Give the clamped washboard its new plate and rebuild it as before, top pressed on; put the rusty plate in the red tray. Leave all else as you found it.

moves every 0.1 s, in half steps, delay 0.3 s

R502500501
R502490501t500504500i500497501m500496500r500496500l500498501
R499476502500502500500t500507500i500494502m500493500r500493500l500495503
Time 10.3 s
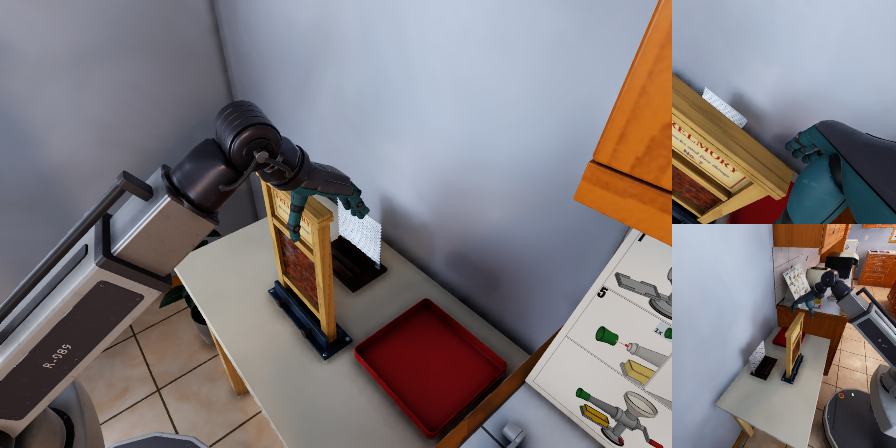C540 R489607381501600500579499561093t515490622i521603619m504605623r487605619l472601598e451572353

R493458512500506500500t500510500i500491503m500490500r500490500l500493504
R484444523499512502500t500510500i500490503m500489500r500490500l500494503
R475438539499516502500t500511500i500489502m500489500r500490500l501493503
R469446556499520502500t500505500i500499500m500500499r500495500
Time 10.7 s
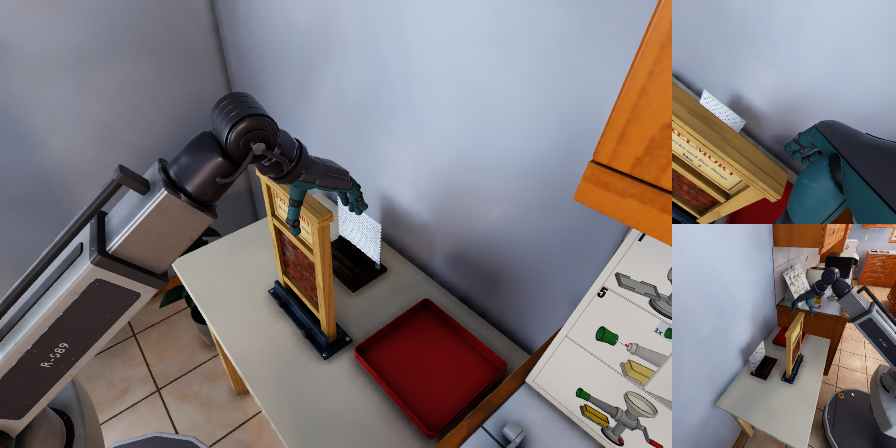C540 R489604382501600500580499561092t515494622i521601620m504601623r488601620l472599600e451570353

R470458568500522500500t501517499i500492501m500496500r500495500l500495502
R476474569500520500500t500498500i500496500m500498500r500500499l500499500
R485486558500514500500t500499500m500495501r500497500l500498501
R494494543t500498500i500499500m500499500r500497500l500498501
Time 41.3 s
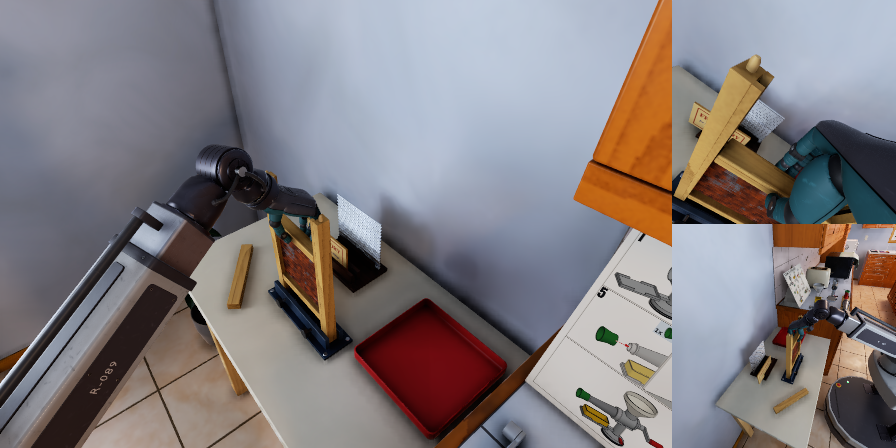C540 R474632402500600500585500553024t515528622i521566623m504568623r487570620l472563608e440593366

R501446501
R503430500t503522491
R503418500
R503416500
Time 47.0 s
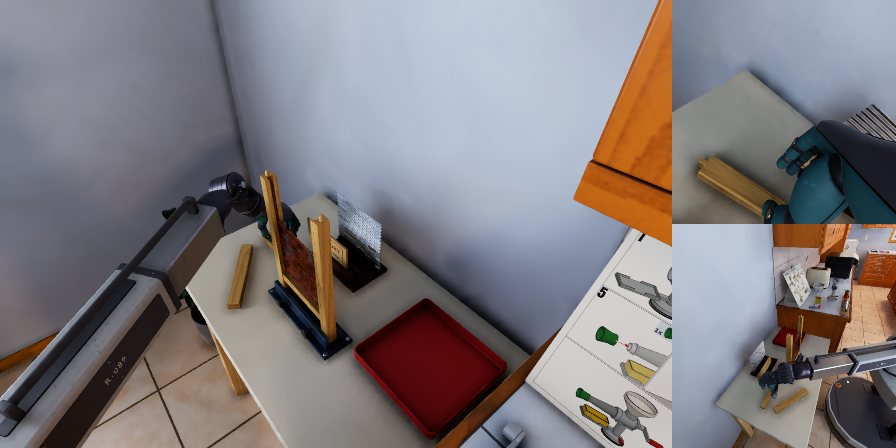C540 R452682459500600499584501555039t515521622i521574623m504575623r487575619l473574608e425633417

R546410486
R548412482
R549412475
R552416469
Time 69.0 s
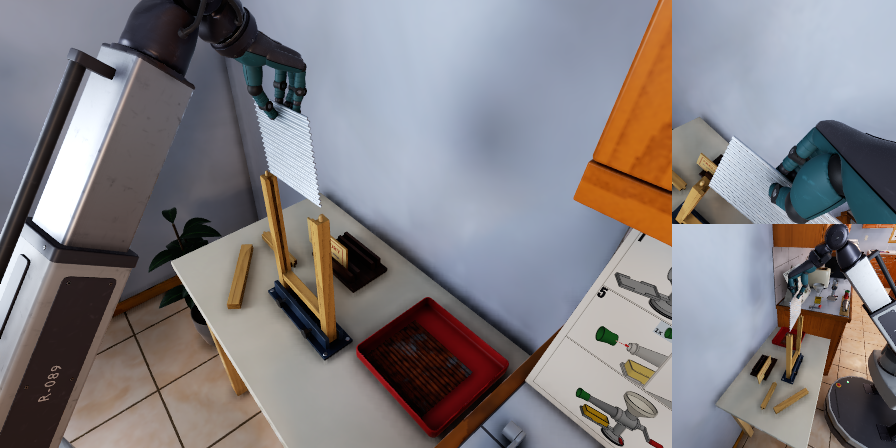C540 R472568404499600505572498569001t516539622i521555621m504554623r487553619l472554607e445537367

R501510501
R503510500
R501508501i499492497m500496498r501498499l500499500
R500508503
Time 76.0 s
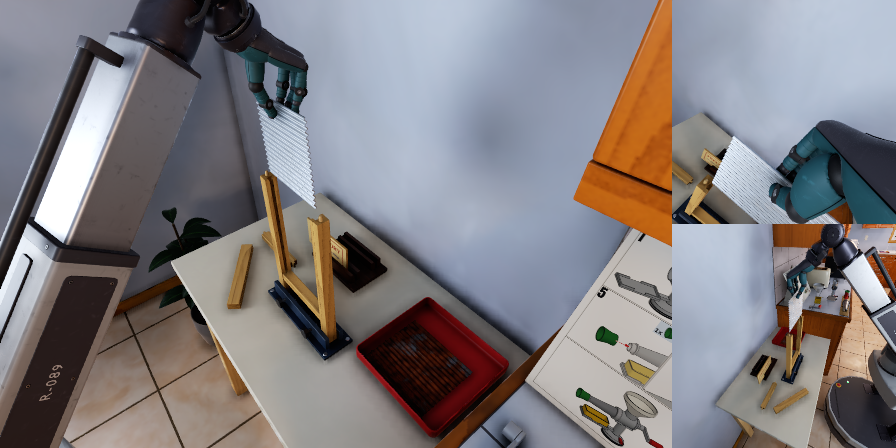C540 R472568405494600501575504566001t515539622i520555621m504554623r488553619l472552607e447535370

R501508499
R501510501
R501510501
R500508503
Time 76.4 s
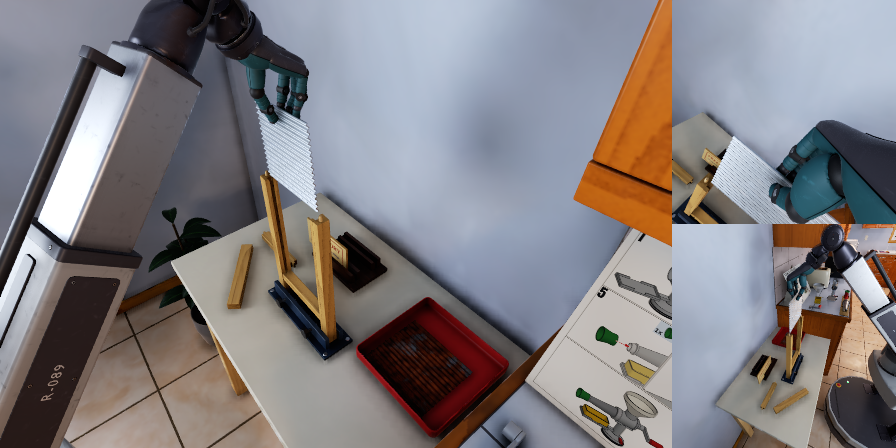C540 R472570405494600502574503568001t515539622i520555621m504554623r487553620l472552607e447538369

R499506504
R500506503
R503506500501500501500
R504508498503500503500
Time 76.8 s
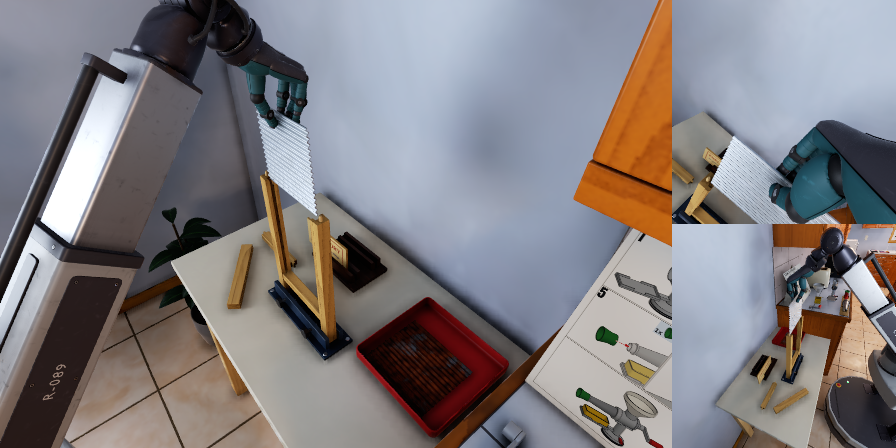C540 R472572405494600502574503568001t515539622i520555621m504554623r487553620l472552607e447540369

R506508497503500503500
R506508497503500503500
R506506497
R504504496
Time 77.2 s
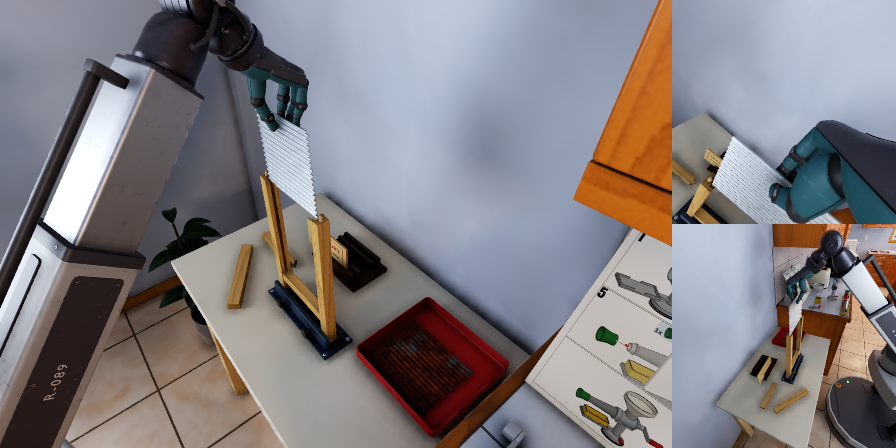C540 R471574405494600503574503568001t515539622i520555621m504554623r487553620l472552607e447541369

hold
R503500500
hold
R503502500501500501500
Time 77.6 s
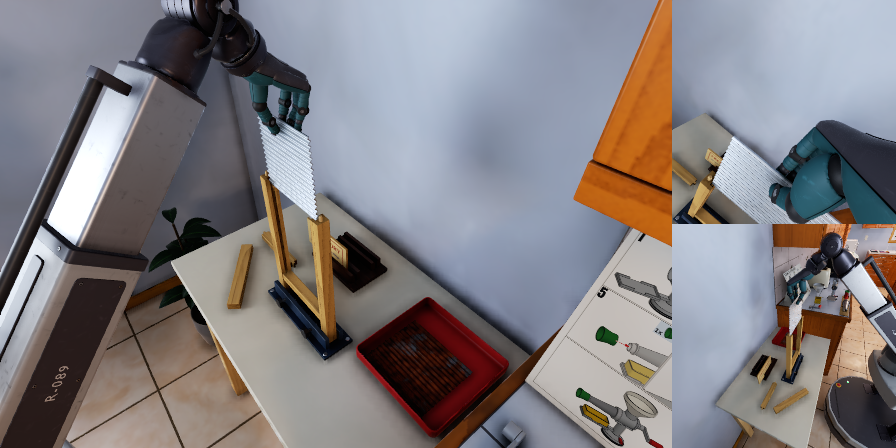C540 R472575405493600504574503568001t515539622i520555621m504554623r487553620l472552607e448543367

R504516496504500501500
R507532493506498503500
R507554493
R504574496501500501500
R503586500r501498499
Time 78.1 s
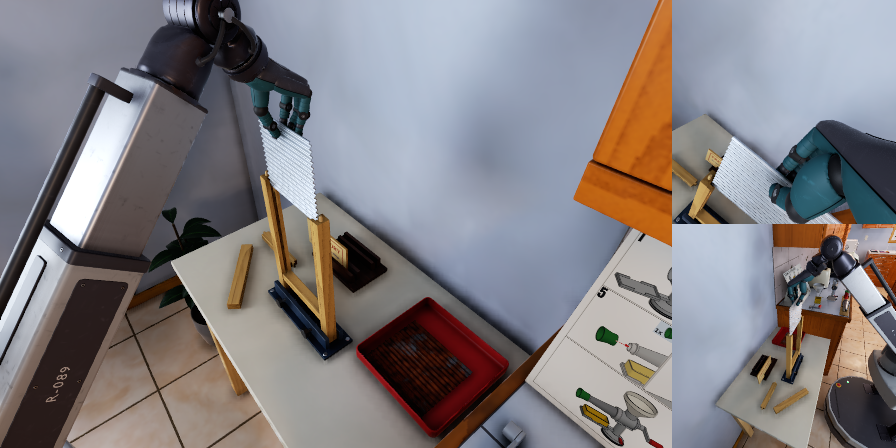C540 R472577404492599506573502568001t515539622i520555621m504554623r487553620l472552607e448544366

R503592500
R501592499
R501592499
R501592499
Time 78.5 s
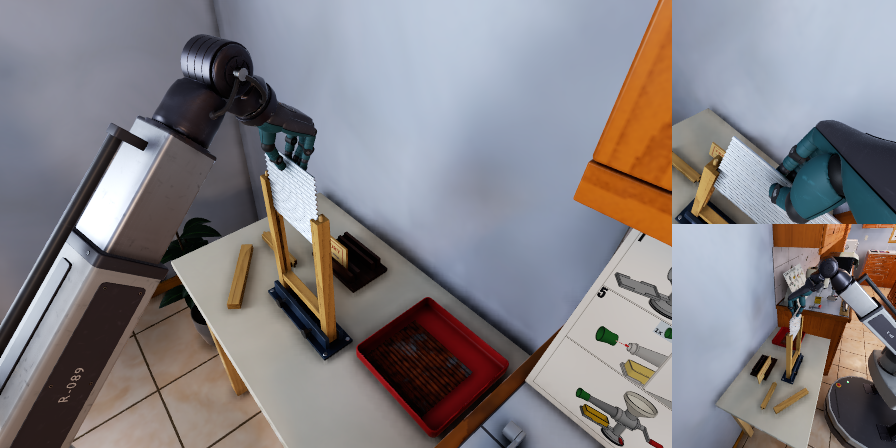C540 R473594404491599507573502568001t515539622i520555621m504554623r488553619l472552607e448558364

R503592500
R501592501
R500590500
R501580499
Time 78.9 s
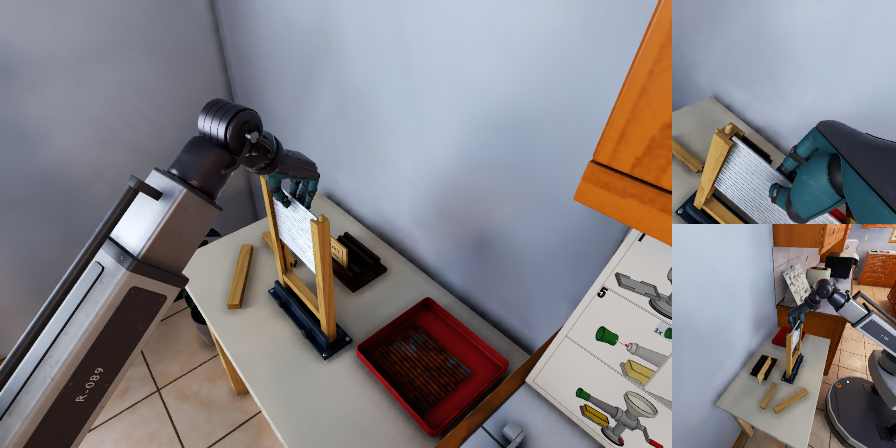C540 R473615404491599507573502568001t515539622i520555621m504554623r488553619l472552607e447577362

R501570499
R503552500
R503530500
R501512499
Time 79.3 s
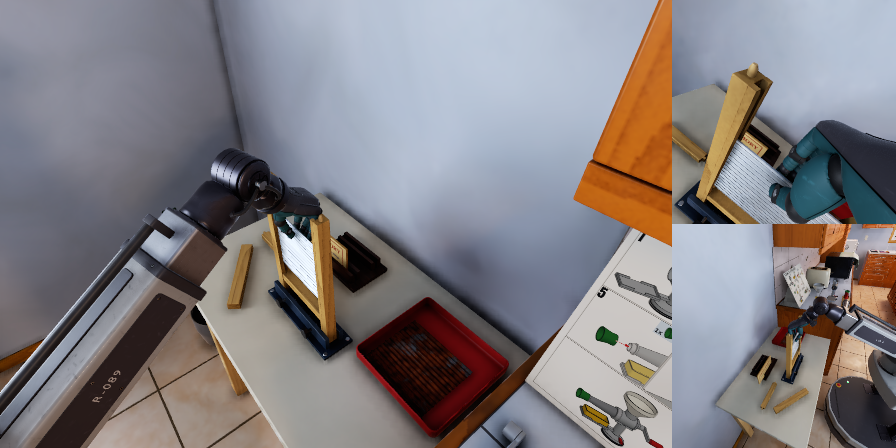C540 R473632404491599507573502568001t515539622i520555621m504554623r488553619l472552607e446593361

R500504500
hold
hold
R501502501t500507498i500495499m500498499r500499500
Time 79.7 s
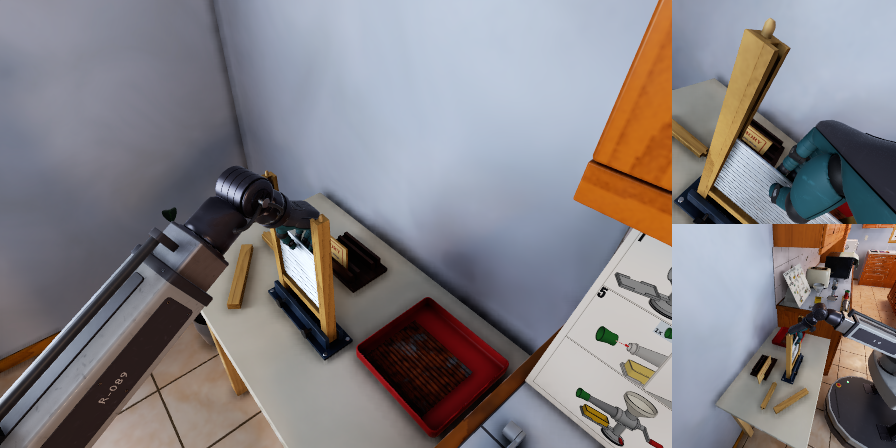C540 R473639404491599508573501568001t515539622i520555621m504554623r488553619l472552607e446600360

Rt500501500i500501500m500500499r500499500
Rt500499500m500501500r500501500l500501500
Rm500501500
Rt500499499i500501500m500501500r500502500l500502500
R503496500i500501500m500502500r500502500l500502500
R503480500t500495500i500505501m500505500r500505500l500505501
R501462501t500492500i500510501m500510500r500511500l500508501
R504454507t500490500i500513501m500512500r500509499l500512501
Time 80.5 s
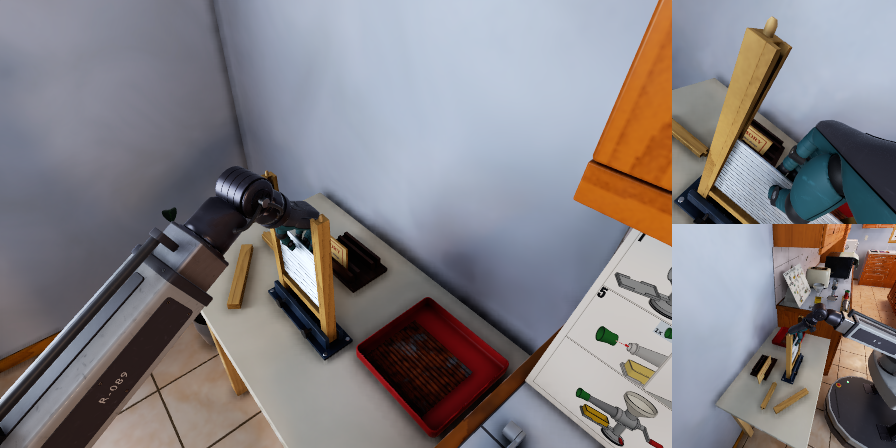C540 R473639404491599507573502568005t515537622i520557621m504556623r488554620l473553607e446600361

R512456517499502499500t500489500i500513500m500512500r500512500l500512500
R523466536499504499500t500489500i501512500m500511500r500512500l500513500
R533478561499506499500t500489500i501512499m500511500r500514500l500514499
R536488584497506497500t500489500i500512500m500511500r500513500l500515498
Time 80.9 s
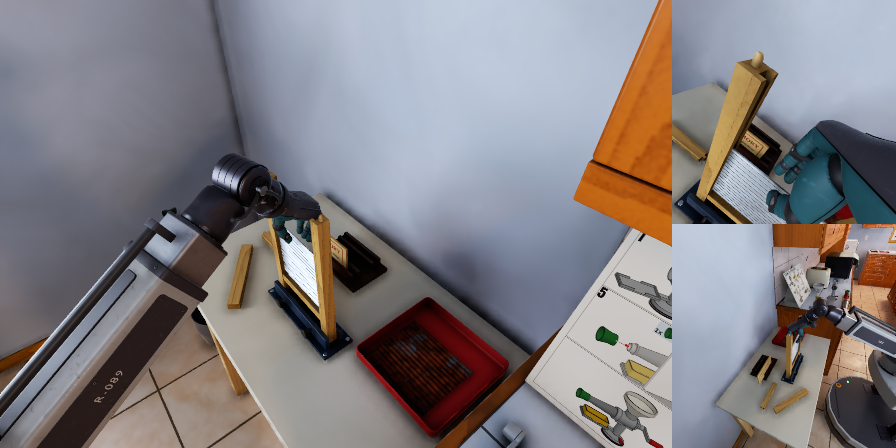C540 R473633404491599507573501568021t515530622i520566623m504565623r488564619l473562608e446594361

R532496600496508496500t500492500l500509498
R518502606497508494500i500503500l500506499
R501508609498508496500i500499500
R480520602498506496500
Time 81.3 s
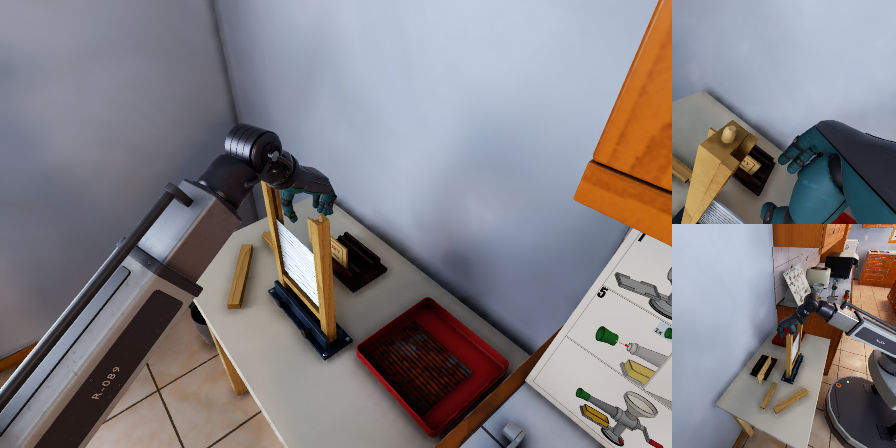C540 R479627416493600506576502565049t515516622i521582623m504580623r488579619l473580607e451588375

R463532594498506496500i500499500
R451550578499506499500
R448568563499506499500
R447582546500504497500
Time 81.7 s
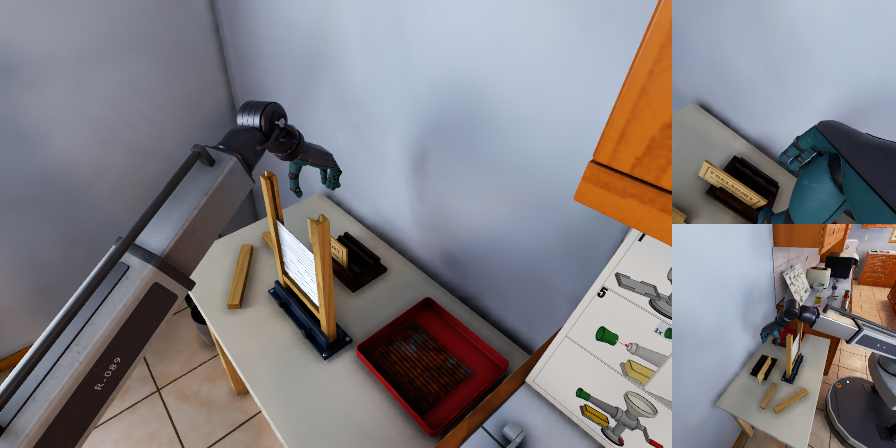C540 R479629440496600503579501561057t515512622i521584623m504583623r488583619l473585605e451589398

R451590531500504497500
R455594521499504499500
R458596515499504499500
R459600514
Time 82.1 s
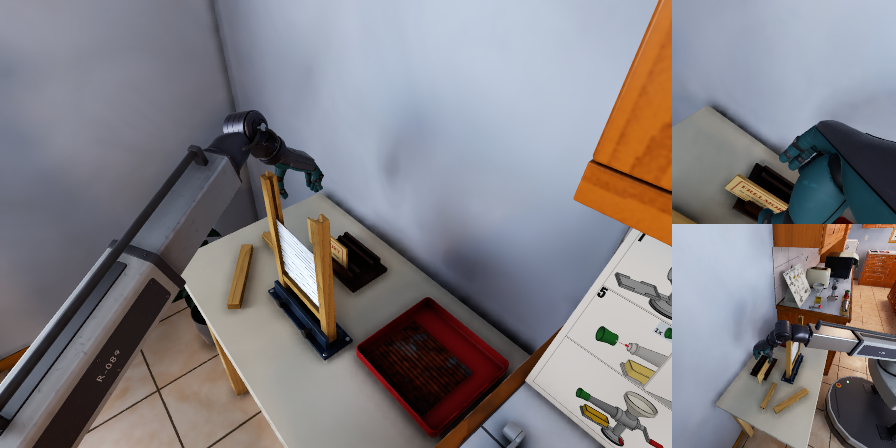C540 R468643454498600502582501557057t515512622i521584623m504583623r488584619l473585605e440601412

R461600509499502499500
R465598505
R468588502500502500500
R477568501
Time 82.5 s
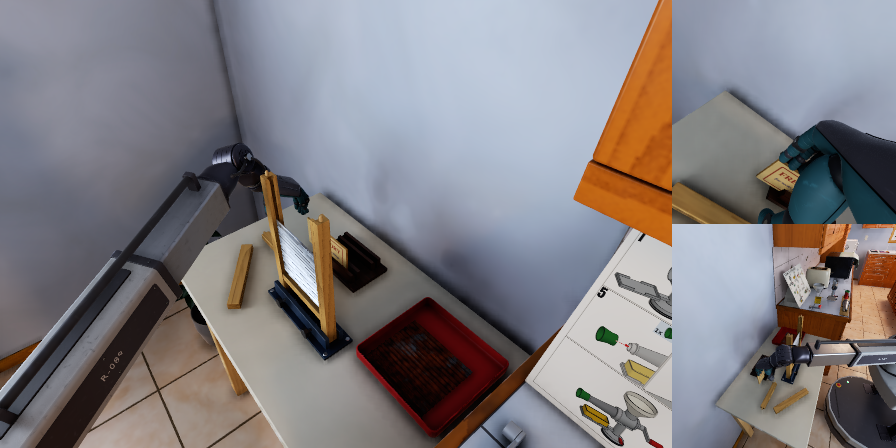C540 R458664458499600501584500555057t515512622i521584623m504583623r488584619l473585605e430619416

R486542500
R493522502
hold
hold
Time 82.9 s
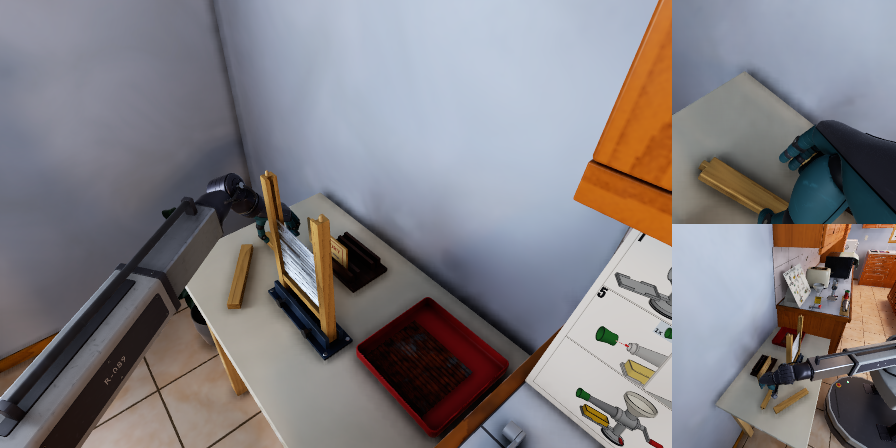C540 R452682459500600500584500554057t515512622i521584623m504583623r488584619l473585605e423635417

hold
hold
hold
R501498499
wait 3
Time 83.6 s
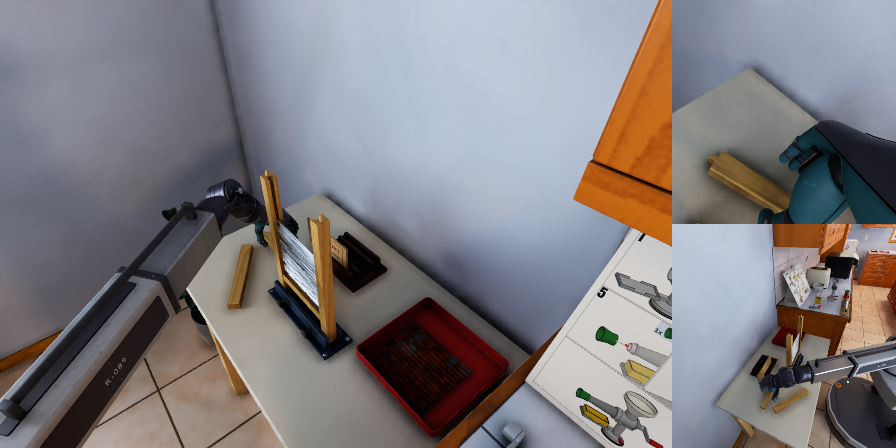C540 R450686460500600501584500554057t515512622i521584623m504583623r488584619l473585605e422637417

R501516499t500503500i500499500m500496500r500497500l500497501
R501532499t500505500i500497500m500495500r500495500l500496501
R501536499m500495500l500495501
R501532499i500497500m500495500r500495500l500496501
R501518499i500497500m500495500r500495500
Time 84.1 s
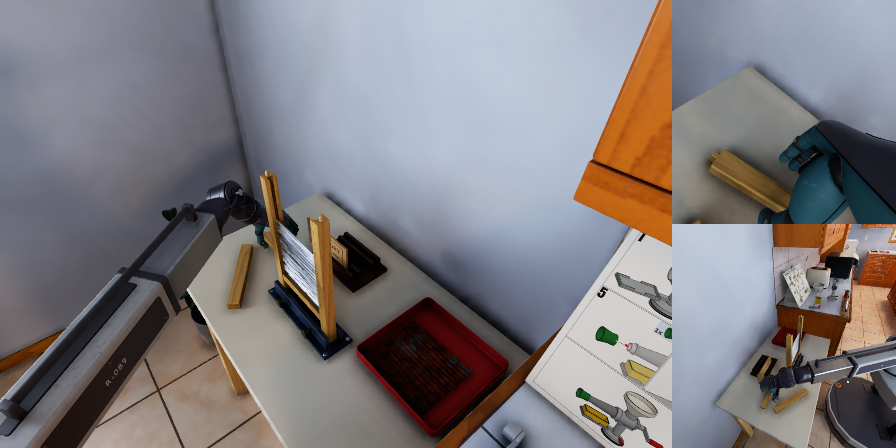C540 R450688459500600500584500554054t515513622i521583623m504581623r488582619l473584606e422638417

R501506499t500501500m500495500r499495500l500498500
Rt500502500i500497500m500495500r499495500l500496501
Rt500503500m500495500r500495500
Rt500503500i500497500m500495500r500495500l500496501
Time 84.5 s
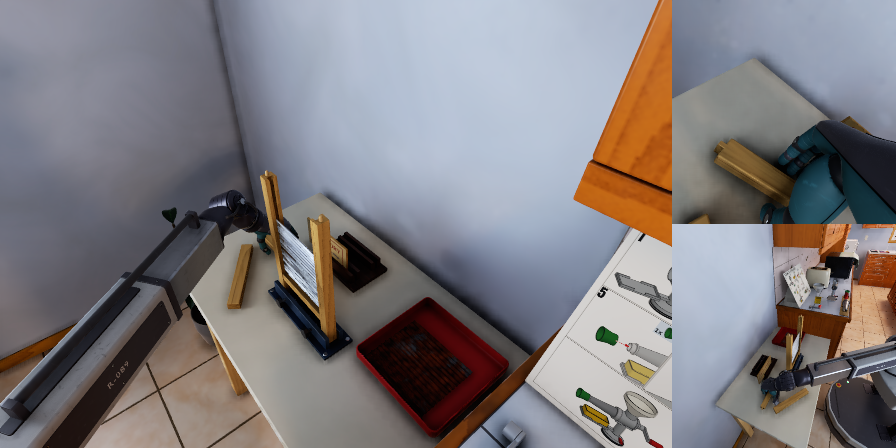C540 R450693459500600500584500554045t515517622i521579623m504575623r488576620l473579607e422644417

Rt500504500i500494500m500495500r500495500l500496500
Rt500505500i500493500m500495500r500495500l500495500
Rt500505500i500492500m500495500r500495500l500495500
Rt500505500i500493500m500495500r500495500l500494500
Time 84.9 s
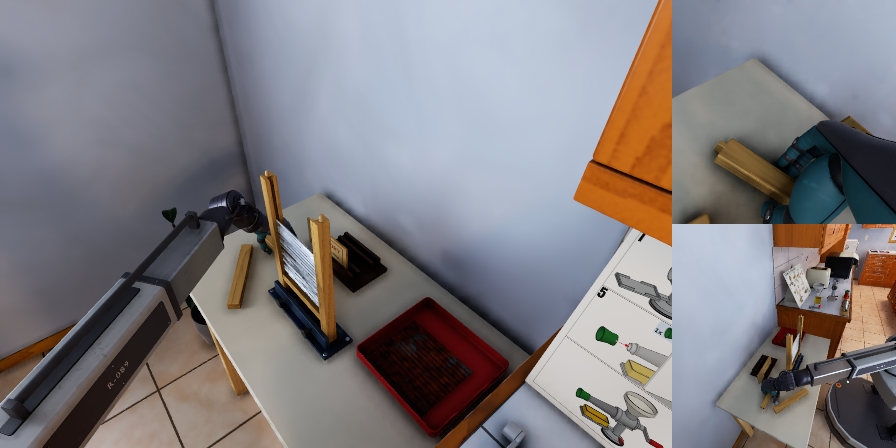C540 R450694459500600500584500554038t515520622i521576623m504569623r487570620l473575608e422644417

Rt500505500i500493500m500495500r500495500l500494500
Rt499500500i500492499m500499500r500499500l500495500
Ri500493499l500496500
Rl500496500
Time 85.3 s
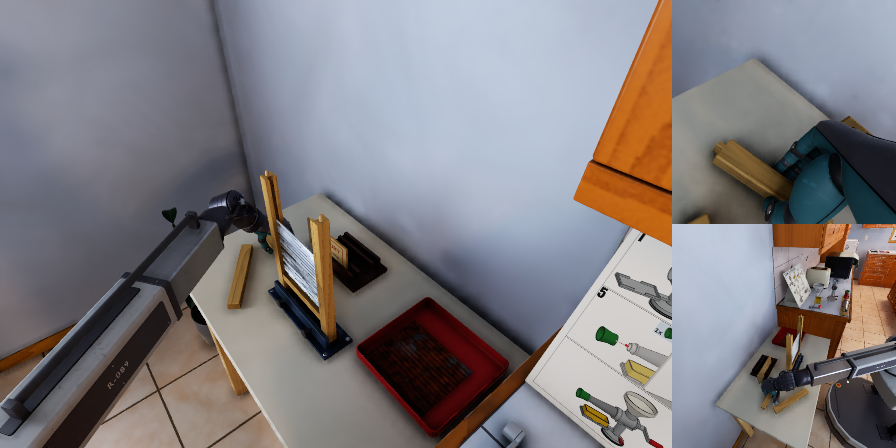C540 R450693459500600501584500554026t515524622i521567623m504563623r487564620l473568608e422644417

Rt501510498i500499500m500496499r500498499l500494500
Rt502520495i500495499m501494498r500497499
Rt503527491i500490497m501492497
R503496500t502526491i500488497r501497499
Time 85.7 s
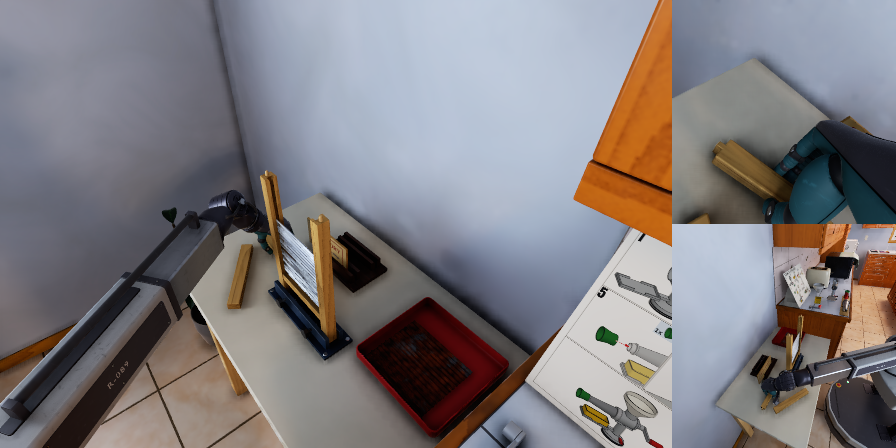C540 R450693459500600501584500554024t515523623i521561622m504563623r487563620l473562608e422644417

R503480500t502526491i499486496m500490497l500499500
R503460500499500499500t501525491i499485496
R508434497m500490496
R515414495497498500500
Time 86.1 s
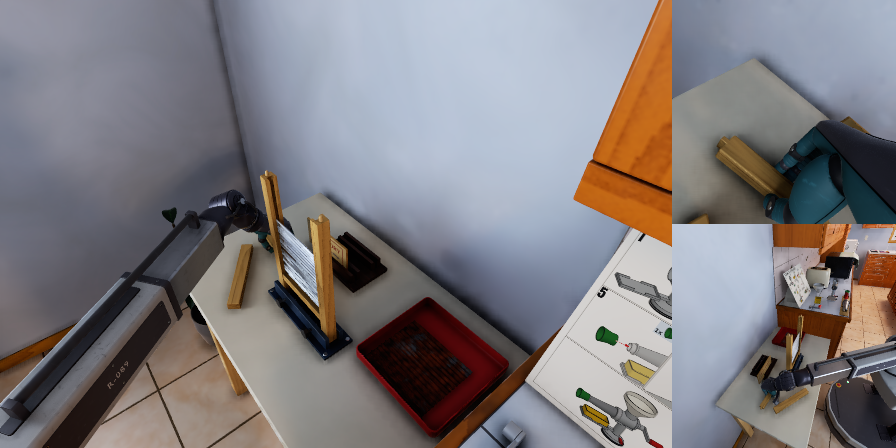C540 R450693459500600500584500554021t516527622i521562623m504562623r488562619l473558608e422644417

R524404490497498500500
R531404488499498499500
R535404484499498499500
R536406479499496499500
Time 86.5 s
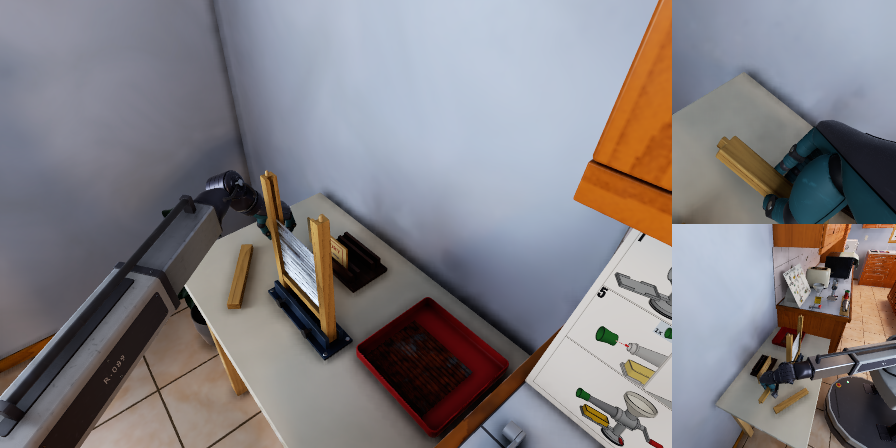C540 R452677458501600499584500554020t516526622i521561623m503561623r488562619l473558608e424632417

R536404477
R535404475499498499500
R533404474
R530404471499498499500
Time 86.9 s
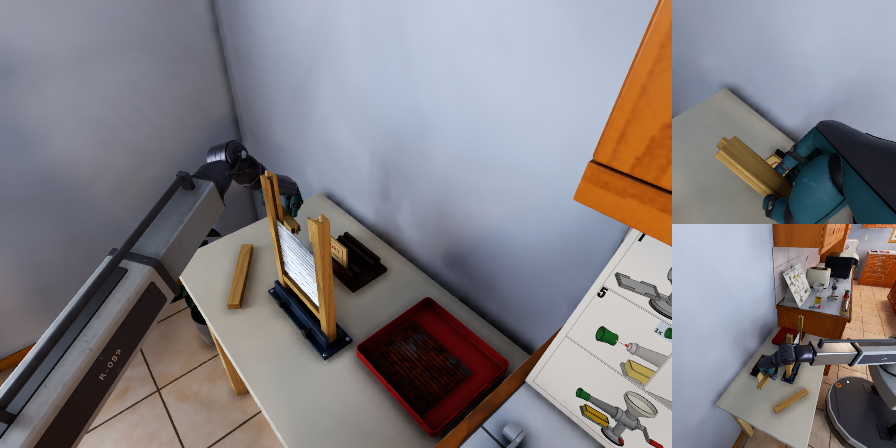C540 R460656454502600498583500556020t516526623i521561623m503561623r488561619l473558608e429614414

R529404467
R527406465497498500500
R527408460
R524410454
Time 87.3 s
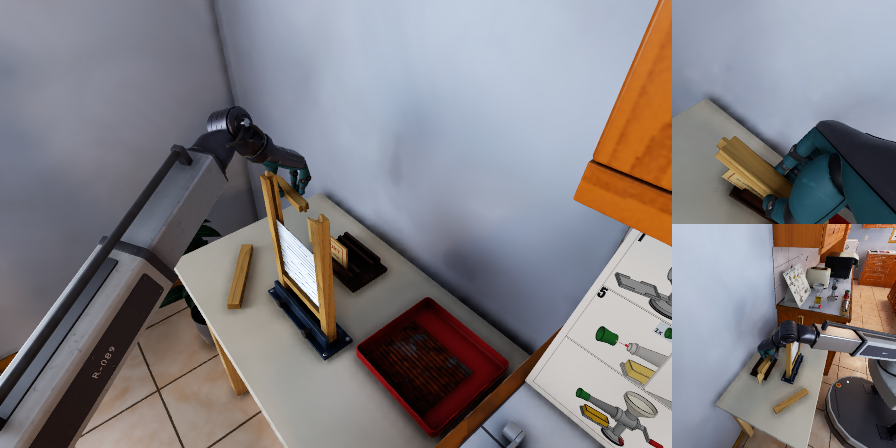C540 R466635448503600497582499557020t516526623i521561622m503561623r488561619l473558608e435596409

R523414447500498500500t500526490r500499500
R521418440499498499500
R518426429
R514436422
